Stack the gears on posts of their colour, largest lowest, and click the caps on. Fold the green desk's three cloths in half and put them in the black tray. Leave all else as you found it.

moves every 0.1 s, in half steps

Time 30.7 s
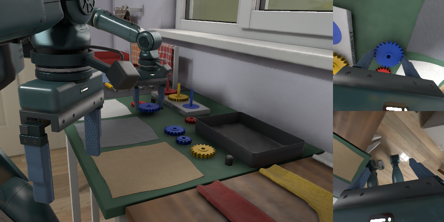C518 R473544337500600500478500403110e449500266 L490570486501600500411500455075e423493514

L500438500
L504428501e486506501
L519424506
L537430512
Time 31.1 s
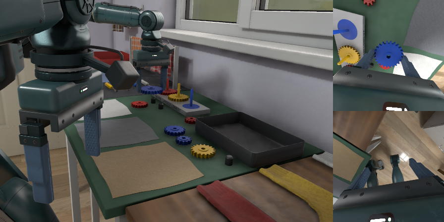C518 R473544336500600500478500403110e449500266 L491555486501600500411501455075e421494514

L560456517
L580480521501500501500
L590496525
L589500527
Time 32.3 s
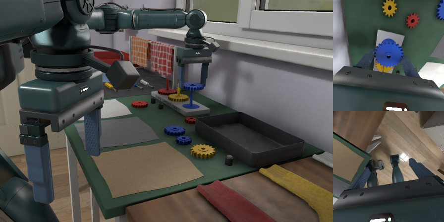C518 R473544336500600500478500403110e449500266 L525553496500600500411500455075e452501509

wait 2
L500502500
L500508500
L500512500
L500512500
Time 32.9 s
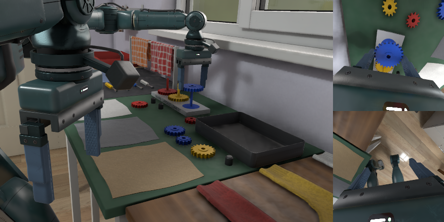C518 R473544336500600500478500403110e449500266 L525555496500600500411500455075e451501509

L500510500
L500510500
L500510500
L500512500
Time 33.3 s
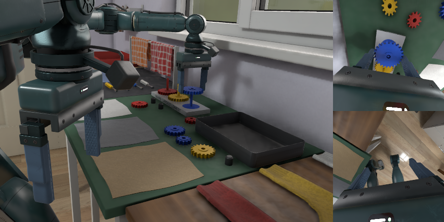C518 R473544336500600500478500403110e449500266 L525557496500600500411500455075e451502509

L500512500
L500512500
L500510500
L500510500
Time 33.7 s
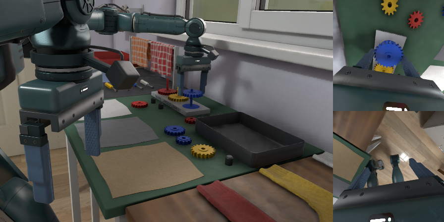C518 R473544336500600500478500403110e449500266 L525560496500600500411500455075e451502509

L500510500
L500512500
L500512500
L499512501
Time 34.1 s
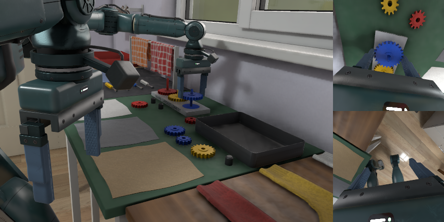C518 R473544336500600500478500403110e449500266 L525562496500600500411500455075e452502509

L499512501
L500510500
L500510500
L500512500
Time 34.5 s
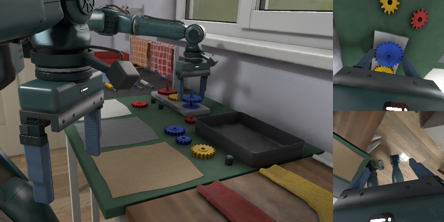C518 R473544336500600500478500403110e449500266 L525565496500600500411500455075e452503509

L500512500
L500510500
L500510500
L500512500
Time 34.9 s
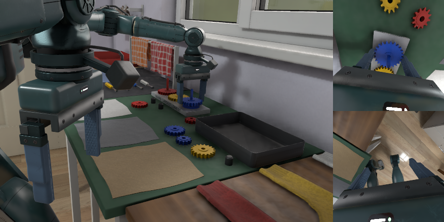C518 R473544336500600500478500403110e449500266 L525567496500600500411500455075e452503508

L500512500
L500512500
L499510499
L499510499
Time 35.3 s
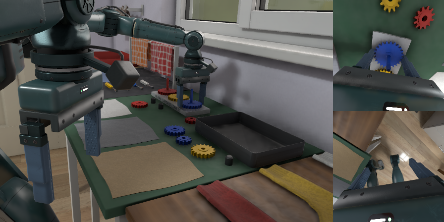C518 R473544336500600500478500403110e449500266 L525569496500600500411500455075e452503508

hold
L500500500
hold
hold
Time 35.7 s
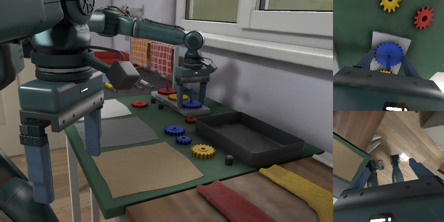C518 R473545336500600500478500403110e449500266 L525569496500600500411500455075e452503508

hold
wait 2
L500500500500500500514
hold
hold
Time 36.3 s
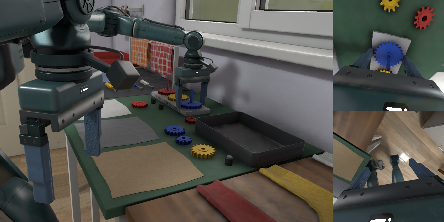C518 R473544336500600500478500403110e449500266 L525569496500600500411500455088e452503508

hold
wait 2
L500492500
L500482500
L500466500
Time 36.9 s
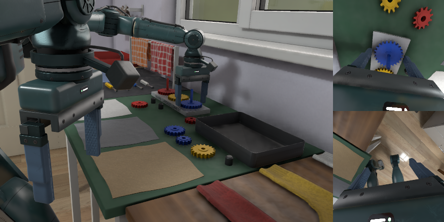C518 R473544336500600500478500403110e449500266 L525568496500600500411500455089e452503508

L500454500
L500438500
L493430502500500500497
L469440507
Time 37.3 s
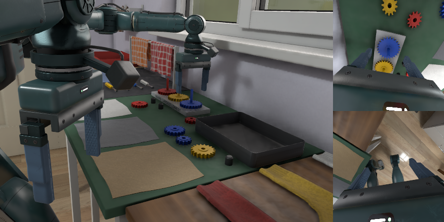C518 R473544336500600500478500403110e449500266 L525557496500600500411500455089e451501509

L440460513500500500496
L419484515
L410498516499500501495
L409504517
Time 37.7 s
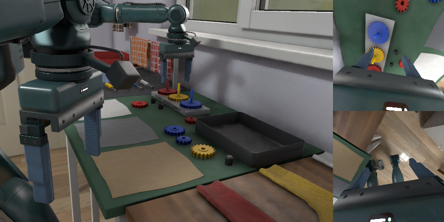C518 R473544337500600500478500403110e449500266 L509550499500600500411500455077e435496513

L409506517499500501496e412476504
L406508517e406480499
L410514516
L423532514
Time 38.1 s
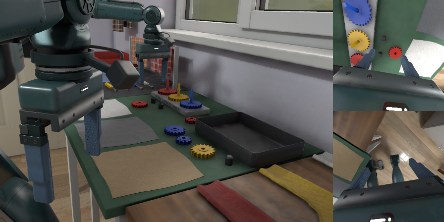C518 R473544337500600500478500403110e449500266 L489552503500600500411500455073e415491513

L438554512
L462568506
L485570502
L497562500
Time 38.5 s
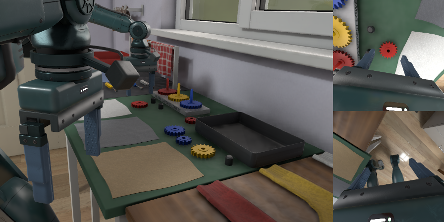C518 R473544336500600500478500403110e449500266 L480565505500600500411500455073e409488512

L499550501e513508504
L500534500e509508502
L500520500e507504501
L500510500e501504501
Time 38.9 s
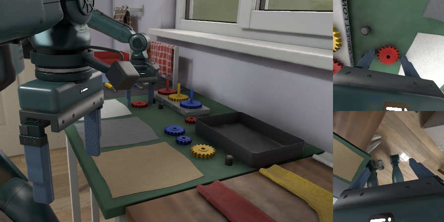C518 R473545336500600500478500403110e449500266 L480573505500600500411500455073e411490512

Le499504501
hold
hold
L500500500500500500472
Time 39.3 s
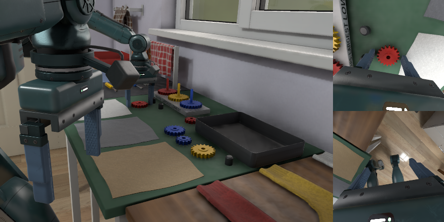C518 R473544337500600500478500403110e449500266 L480574505500600500411500455073e411490512

hold
hold
hold
hold
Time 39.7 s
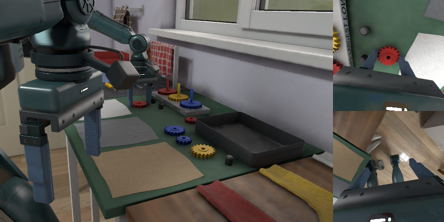C518 R473544336500600500478500403110e449500266 L480574505500600500411500455057e411490512

hold
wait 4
L500490500
L500480500
L500466500
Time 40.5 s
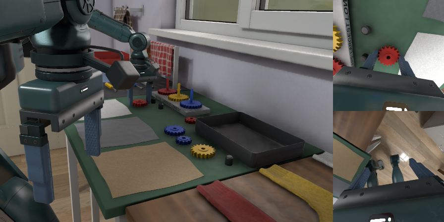C518 R473544336500600500478500403110e449500266 L480572505500600500411500455057e410490512

L500454500
L500436500
L503426503
L514424518
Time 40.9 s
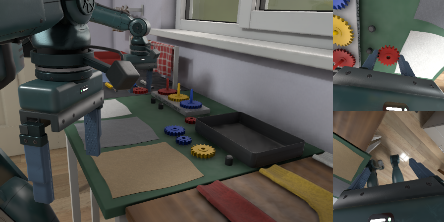C518 R473544336500600500478500403110e449500266 L480561505500600500411500455057e407488511

L529430537
L545456554
L556484569
L562498575e561522510
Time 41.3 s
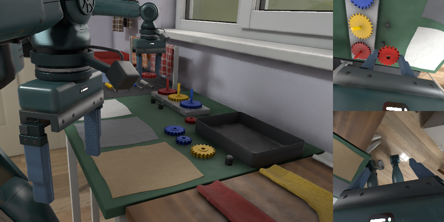C518 R473544336500600500478500403110e449500266 L487549514500600499411499455057e414489513

L560502576
L556502569
L550504564
L541510550
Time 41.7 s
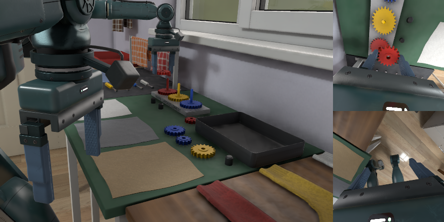C518 R473544336500600500478500403110e449500266 L501549531499600499411499455057e428494513

L529518537
L517520520
L506518508
L500510503
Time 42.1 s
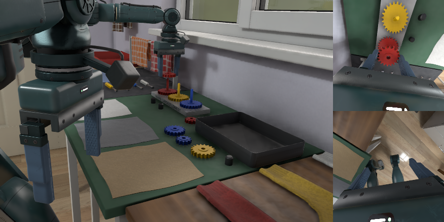C518 R473544336500600500478500403110e449500266 L505553536500600499411499455057e433495513

hold
hold
hold
L500502500
L500508500
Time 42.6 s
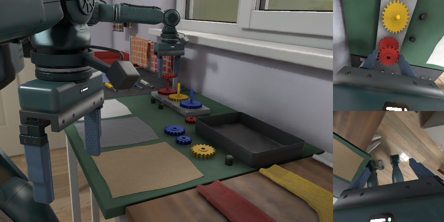C518 R473544336500600500478500403110e449500266 L505554536500600500411500455057e433495513

L500510500
L501510499
L501512499
L500512500
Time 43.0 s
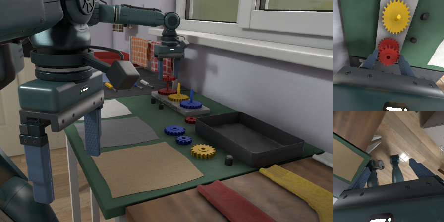C518 R473544336500600500478500403110e449500266 L505556536500600500411500455057e434495513

L499512499
L499512499
L500510500
L500510500
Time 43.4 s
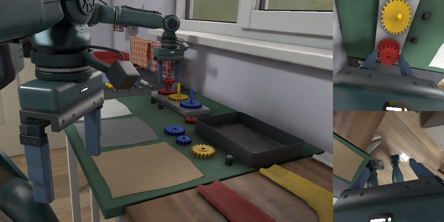C518 R473544336500600500478500403110e449500266 L505558536500600500411500455057e434495513

L500512500
L500512500
L500512500
L500512500
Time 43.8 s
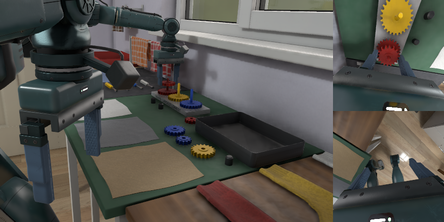C518 R473544336500600500478500403110e449500266 L505561536500600500411500455057e434496513

L500512500
L500510500
L500510500
L500512500
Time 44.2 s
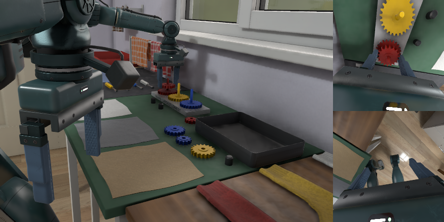C518 R473544336500600500478500403110e449500266 L505563536500600500411500455057e434496513

L500512500
L500512500
L500510500
L500510500
